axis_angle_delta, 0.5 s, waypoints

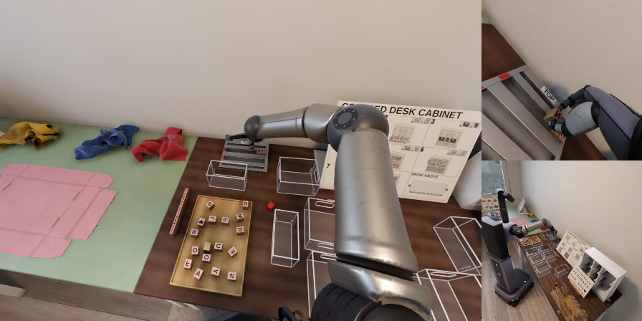R 637 -262 56, 3 -1 -100, 89 -46 3, 9, tips 13 24 104, 13 54 105, 6 38 53, -9 36 47. Base. Head -20 49. Camera 125 -28 611, 62 -22 -76, -34 -94 0

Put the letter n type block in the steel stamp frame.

position: -0.1 -0.1 -1.0; rotation: -0.36 -0.67 -0.65 0.4; gripper: 0.0; thumb: 0.1 1.1 -0.3; index: 0.2 -1.1 -0.3; middle: 0.0 0.0 0.0; ring: 0.0 0.0 0.0
base: -0.1 0.0 0.0
head: 0.1 0.0
